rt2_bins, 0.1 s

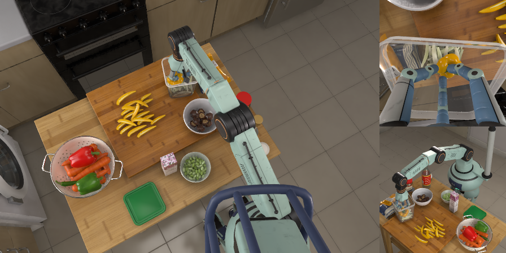R 667 4 136, 0 0 -100, 69 73 0, 21, tips 0 -18 146, 16 10 146, -16 9 146. Camera 112 319 1294, 27 -20 -94, -48 -88 4

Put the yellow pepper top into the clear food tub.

0 128 128 135 128 128 128 217 128 128 128 128 128 128 128 128 128
